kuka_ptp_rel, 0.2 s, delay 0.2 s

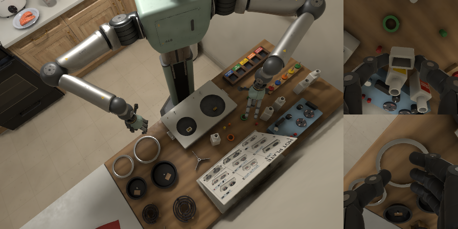R joints 106 68 -126 126 -69 -7 71, 387 -340 183, 0 0 -100, 29 96 0, 24, tips 0 -22 145, 23 20 146, 0 20 146, -23 20 146. L joints 87 63 -105 121 -74 -12 118, 420 302 168, 4 -1 -100, -87 48 -4, 28, tips 0 25 146, 23 -104 128, 0 -20 147, -23 -104 128. Torso joints 916. Base. Camera 826 -131 1204, -41 -1 -91, 26 96 -13

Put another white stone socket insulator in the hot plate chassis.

R: PTP_REL {A1 -0.52, A2 -0.14, A3 -0.21, A4 -0.25, A5 0.55, A6 -0.43, A7 -0.19}
R: GRIP(24.3)
L: PTP_REL {A1 0.46, A2 -8.76, A3 -3.06, A4 2.62, A5 1.60, A6 -2.50, A7 0.44}
L: GRIP(12.7)
SET_torso({t1 3.9})
